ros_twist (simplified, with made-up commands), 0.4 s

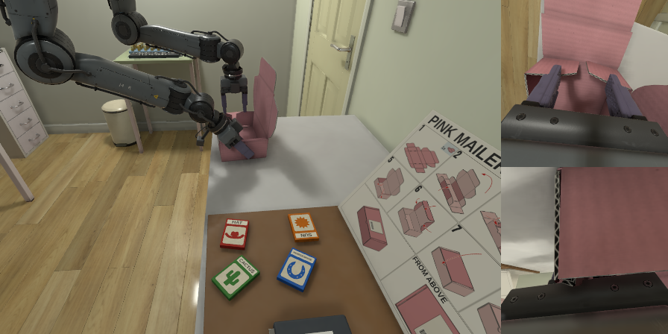R 395 -112 29, 64 -3 -76, -1 100 -5, 22. L 383 121 79, 1 0 -100, 100 1 1, 66. Base. Camera 269 -838 495, 15 80 -58, 98 -18 0

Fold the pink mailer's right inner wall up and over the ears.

right_twist: {linear: {x: 0.000, y: -0.001, z: 0.008}, angular: {x: 0.01, y: 0.00, z: -0.01}}
right_gripper: {position: 0.022}
left_twist: {linear: {x: -0.005, y: 0.015, z: 0.037}, angular: {x: -0.03, y: -0.02, z: 0.09}}
left_gripper: {position: 0.060}
cmd_vel: {linear: {x: 0.000, y: 0.000}, angular: {z: 0.000}}
